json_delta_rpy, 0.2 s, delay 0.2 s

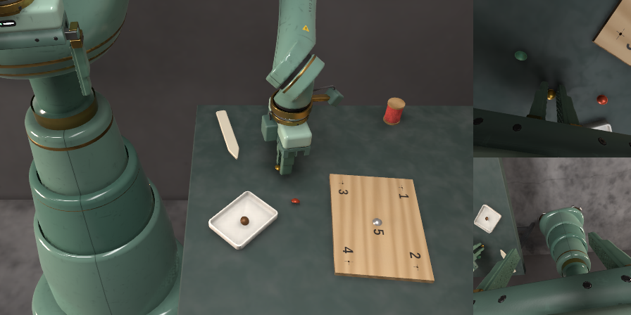R 282 47 287, 0 0 -100, 0 -100 0, 110. L 209 408 15, -1 -1 -100, 100 3 -1, 15. Camera 824 217 671, -70 11 -71, 16 99 0

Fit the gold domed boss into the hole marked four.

{"left": {"position": {"x": 11.5, "y": 2.3, "z": 19.3}, "rotation": {"roll": 2.6, "pitch": 0.1, "yaw": 0.5}, "grip": 0.09}}
